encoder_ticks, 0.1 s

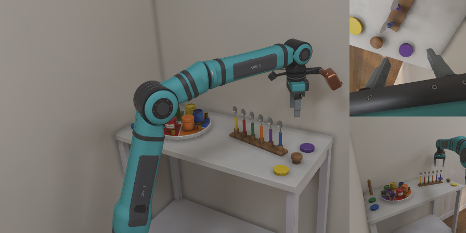R joints 70 13 76 1 90 28, 312 -687 1029, 1 1 -100, 99 -14 1, 73. Base. Camera -1040 -204 1690, 91 -2 -42, -7 -99 -11
2845,2199,2918,2054,3075,2365,73,0,0,2048

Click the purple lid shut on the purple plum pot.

2867,2226,2939,2046,3025,2406,73,0,0,2048
